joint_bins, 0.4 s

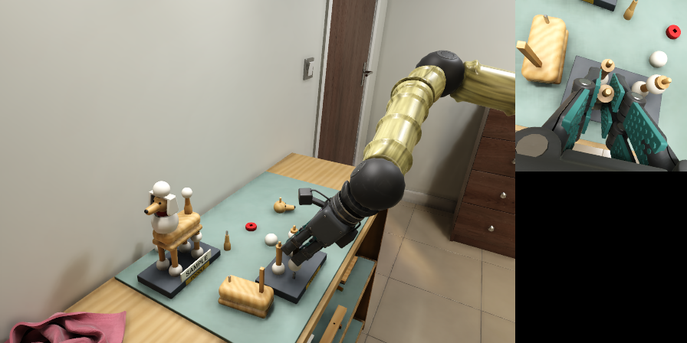R joints 102 -8 77 94 65 79 100, 671 364 107, 57 6 -82, 12 -99 1, 13. Torso joints 576. Camera 385 875 549, 55 -72 -42, -79 -61 2

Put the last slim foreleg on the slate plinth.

127 128 127 128 127 127 129 0 128
